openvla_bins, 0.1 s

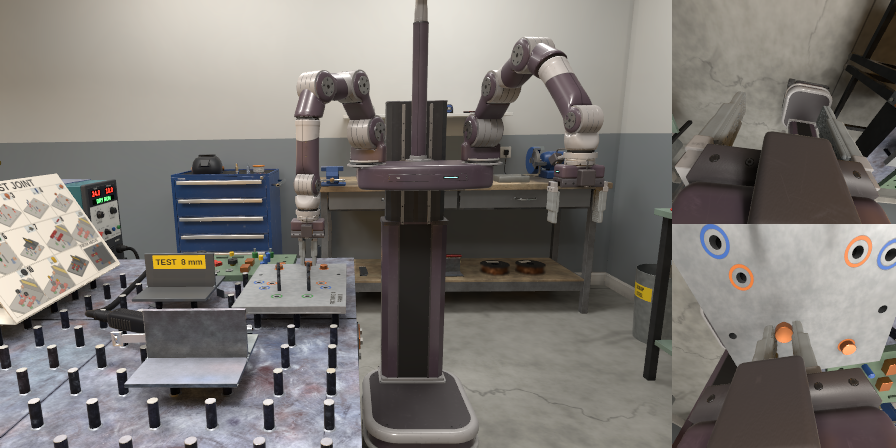R -81 107 1339, 0 98 20, -100 0 3, 23. L 563 -16 1073, 2 98 20, -100 1 3, 94. Base. Camera 481, -2 -98 -19

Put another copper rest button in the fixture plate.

136 131 115 128 128 128 32 128 128 128 128 128 128 255 128 128 128
